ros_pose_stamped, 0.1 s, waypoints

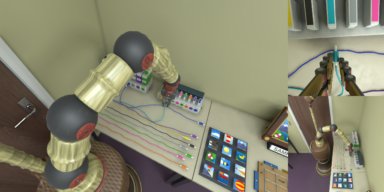R 629 -172 886, 8 0 -100, -1 -100 0, 13. Base. Camera 60 -253 1708, 54 25 -80, 44 -90 2
pose: {position: {x: 0.6293, y: -0.1716, z: 0.8857}, orientation: {x: 0.999, y: -0.007, z: 0.042, w: 0.001}}
gripper: {position: 0.0129}
base: {forward: 0.0000, left: 0.0000, turn_left: 0.000}

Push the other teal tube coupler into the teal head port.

pose: {position: {x: 0.6352, y: -0.1690, z: 0.8763}, orientation: {x: 0.999, y: -0.005, z: 0.045, w: 0.000}}
gripper: {position: 0.0002}
base: {forward: -0.0001, left: 0.0000, turn_left: 0.000}
